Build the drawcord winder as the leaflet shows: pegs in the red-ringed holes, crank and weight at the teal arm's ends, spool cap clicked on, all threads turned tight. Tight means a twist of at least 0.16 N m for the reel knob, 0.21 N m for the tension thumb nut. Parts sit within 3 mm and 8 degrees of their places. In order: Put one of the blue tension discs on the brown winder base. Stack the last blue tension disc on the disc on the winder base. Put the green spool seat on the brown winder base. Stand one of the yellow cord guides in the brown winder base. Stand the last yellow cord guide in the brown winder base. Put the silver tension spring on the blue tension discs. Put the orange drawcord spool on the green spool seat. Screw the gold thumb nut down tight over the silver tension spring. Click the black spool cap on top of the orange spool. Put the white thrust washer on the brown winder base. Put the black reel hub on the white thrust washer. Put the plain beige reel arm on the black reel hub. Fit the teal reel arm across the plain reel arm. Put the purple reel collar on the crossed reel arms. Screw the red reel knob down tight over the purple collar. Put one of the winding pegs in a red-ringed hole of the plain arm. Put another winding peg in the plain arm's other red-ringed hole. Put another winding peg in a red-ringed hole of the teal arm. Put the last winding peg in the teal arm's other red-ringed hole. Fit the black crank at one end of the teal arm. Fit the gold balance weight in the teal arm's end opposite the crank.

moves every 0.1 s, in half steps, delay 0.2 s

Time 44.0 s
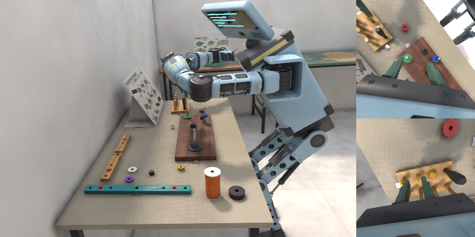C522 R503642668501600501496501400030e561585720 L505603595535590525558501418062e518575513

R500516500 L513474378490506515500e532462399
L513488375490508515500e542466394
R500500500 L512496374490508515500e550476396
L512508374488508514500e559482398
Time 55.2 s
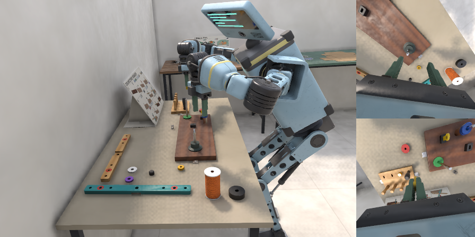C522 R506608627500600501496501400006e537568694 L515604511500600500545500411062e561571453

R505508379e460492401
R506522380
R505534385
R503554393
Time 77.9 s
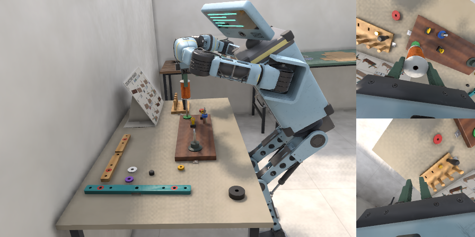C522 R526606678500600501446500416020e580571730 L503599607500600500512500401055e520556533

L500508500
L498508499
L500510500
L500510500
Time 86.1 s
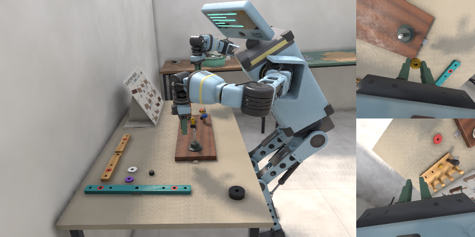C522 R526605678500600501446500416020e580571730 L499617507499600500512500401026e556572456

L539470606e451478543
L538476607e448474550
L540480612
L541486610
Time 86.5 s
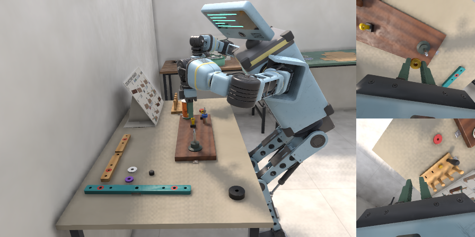C522 R526606678500600501446501416020e580572730 L507610530499600499512499401026e545566465

L539494609
L541500610
L541504610e449482585
L539512609e454484592
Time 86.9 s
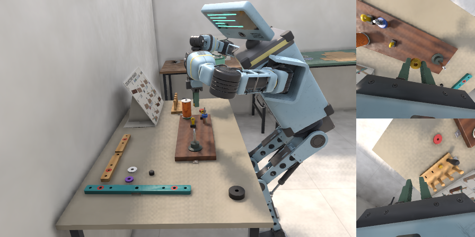C522 R526605678500600501446500416020e580572730 L516608555499600499512499401026e532563481

L539522606e459494596
L535532592e466506587
L528538573e476512569
L518542547
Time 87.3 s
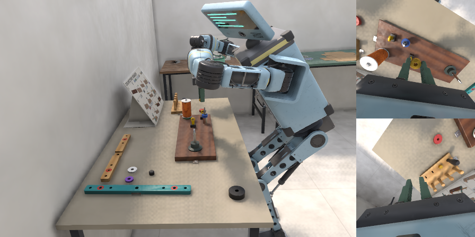C522 R526606678500600501446500416020e580571730 L524613578500600499512499401026e522561501

L507538519
L500526506
L500516500
L500508500
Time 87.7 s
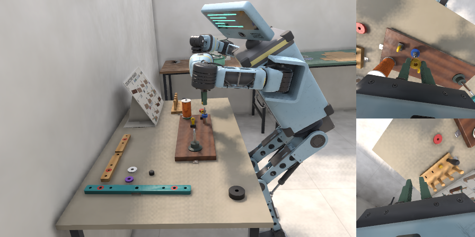C522 R526605678500600501446500416020e580572730 L526621584500600500512500401026e520565508

hold
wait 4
L500502500
L500504500
L501506498
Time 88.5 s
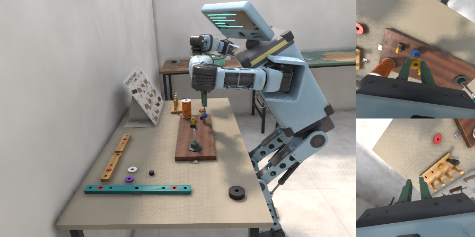C522 R526606678500600501446500416020e580572730 L526622584500600500512500401026e520566508

L501506498
L500508500
L500510500
L500508500
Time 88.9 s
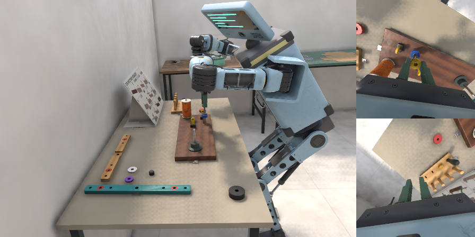C522 R526606678500600501446500416020e580572730 L526623584500600500512500401026e520566508

L500508500
L500508500
L500508500
L500508500
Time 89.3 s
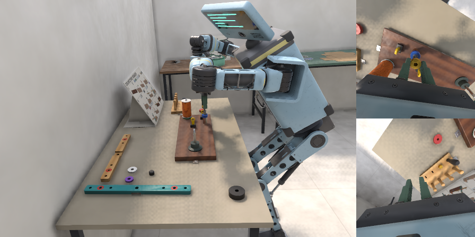C522 R526606678500600501446500416020e580572730 L526626584500600500512500401026e520568508

L500510500
hold
L500500500
hold
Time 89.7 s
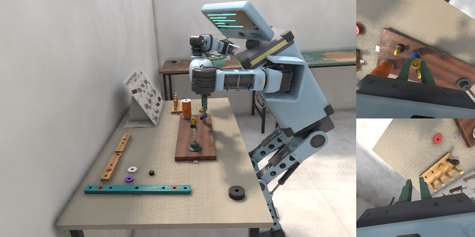C522 R526606678500600501446500416020e580572730 L526627584500600500512500401026e520568508

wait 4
L500500500500548500500
L500500500500596500500
L500500500500612500500
L500500500500612500500e500504497
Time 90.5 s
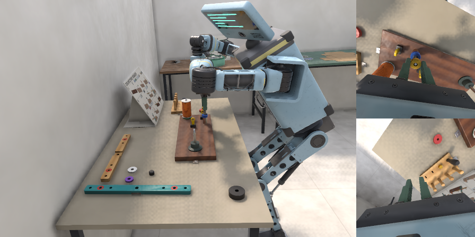C522 R526606678500600501446500416020e580572730 L526627584500600500487500401026e519570508

L500500500500612500500
L498500499500612500500
L498500499500612500500e500506500
L498500499500614500500
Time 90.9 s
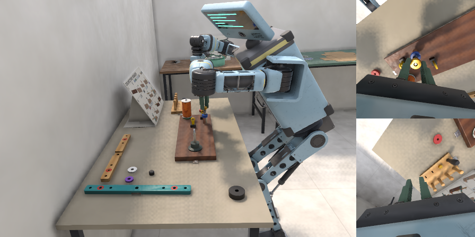C522 R526605678500600501446500416020e580572730 L526627584500600500416500445026e519571507

L498500499500614500500
L498500499499612502500e500500500
L498500499499612502500
L500500500500614500500
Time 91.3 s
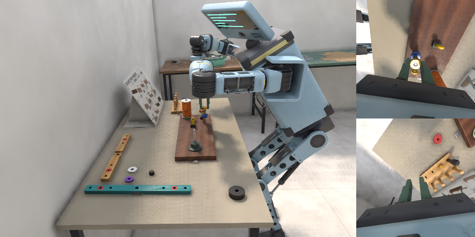C522 R526605678500600501446500416020e580571730 L526627584500600500404500528026e519572507

L500500500500614500500
L500500500499612502500
L500500500499612502500e499502502
L500500500500614500500
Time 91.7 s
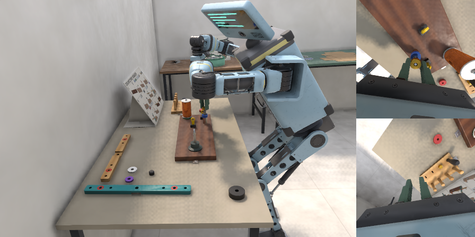C522 R526606678500600501446500416020e580571730 L526627584500600500459500591026e519574508

L500500500500614500500e500500500
L500500500500612500500
L500500500500612500500
L500500500500612500500
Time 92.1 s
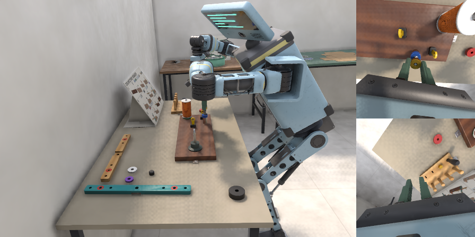C522 R526605678500600501446500416020e580572730 L526627584500600500543500590026e519575508

L500500500500614500500e500502503
L500500500500606500500
L500500500500566500500
hold
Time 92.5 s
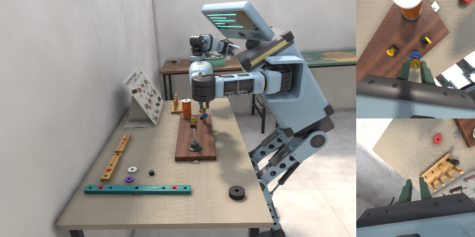C522 R526605678500600501446500416020e580572730 L526627584500600500596500527026e519576508

hold
hold
L500500500500502500510
hold
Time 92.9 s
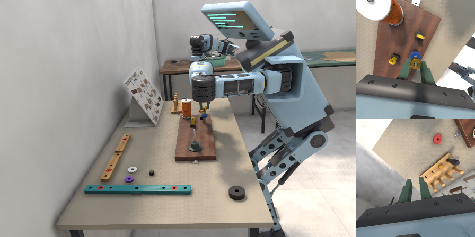C522 R526606678500600501446500416020e580572730 L526627584500600500600500509026e519576508

hold
hold
L500500500500472500500
L500500500500426500500e500494500
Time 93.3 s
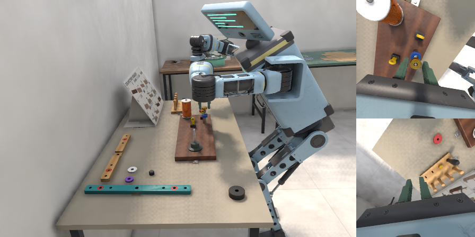C522 R526606678500600501446500416020e580572730 L526627584500600500600500508036e519576508

L500500500500396500500
L500500500500384500500e500494500
L500500500500384500500
L500500500500384500500e500494500
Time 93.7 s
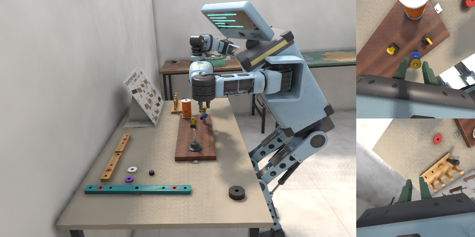C522 R526606678500600501446500416020e580572730 L526627584500600500571500570036e519575508

L500500500500384500500
L500500500500384500500e500492500
L500500500500384500500
L500500500500384500500
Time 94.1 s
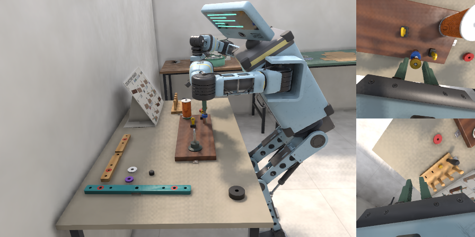C522 R526606678500600501446500416020e580572730 L526627584499600500479500598036e519574507

L500500500500384500500e500494500
L500500500500384500500
L500500500500384500500e502488501
L500500500500384500500
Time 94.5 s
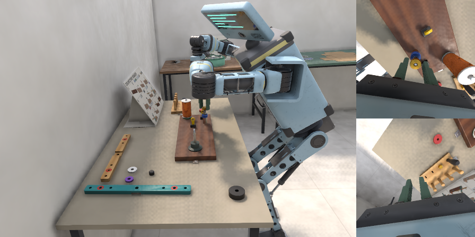C522 R526606678500600501446500416020e580572730 L526627584499600500417499555036e519573508

L500500500500384500500
L500502500501384498500e500496500
L500500500500384500500
L500498500500384500500
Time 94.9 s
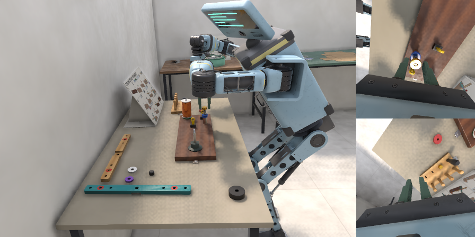C522 R526606678500600501446500416020e580572730 L526627584500600500404500471036e519572508

L500498500500384500500e501488498
L500500500500384500500
L500500500500384500500
L500502500500384500500e500496497
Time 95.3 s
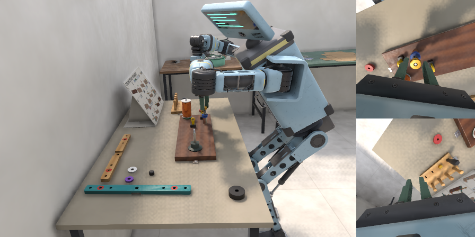C522 R526605678500600501446500416020e580571730 L526627584499600500462499407036e519570508

L498500499502384501500
L500498500502386501500e501490498
L500498500500386500500
L500500500500384500500e502486501
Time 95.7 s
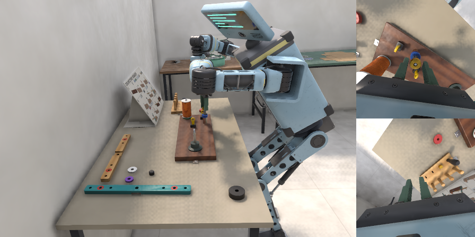C522 R526605678500600501446500416020e580572730 L526627584499600500548500412036e520568508

L500500500500410500500
L500500500500458500500
hold
L500500500
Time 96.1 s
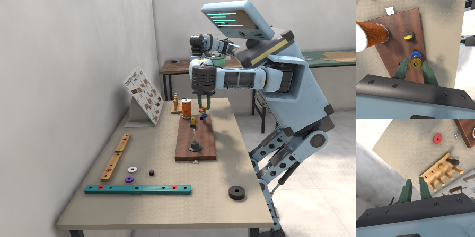C522 R526606678500600501446500416020e580571730 L526627584500600499590500457036e520567508

hold
L500500500500500500464
hold
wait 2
L500500500500526500500
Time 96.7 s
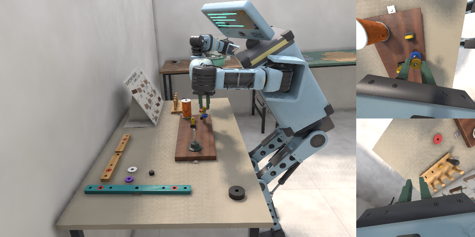C522 R526606678500600501446500416020e580571730 L526627584500600499590500457027e520567508

L500500500500574500500
L500500500500606500500
L500500500500614500500e500504497
L500500500500616500500
